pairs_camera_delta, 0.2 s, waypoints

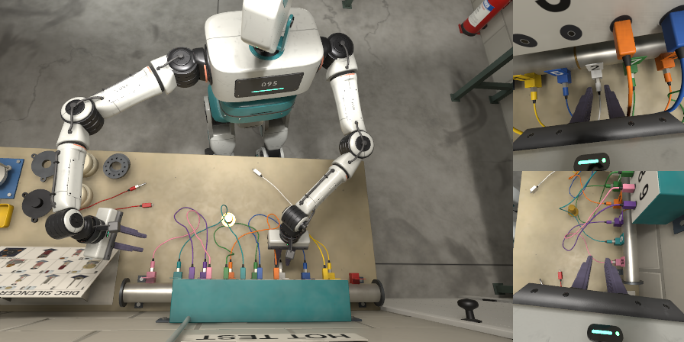R -356 217 943, 34 37 87, -14 93 -34, 30. L 90 317 1093, -8 69 72, -100 -3 -9, 29. Base. Camera 1214, 9 -32 -94

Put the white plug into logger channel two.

R: position x=+0 y=+0 z=+0 | L: position x=+2 y=-24 z=-16 rotation rx=-0.1 ry=+0.4 rz=+1.2 | base forward=+0 left=+0 turn_left=+0.0
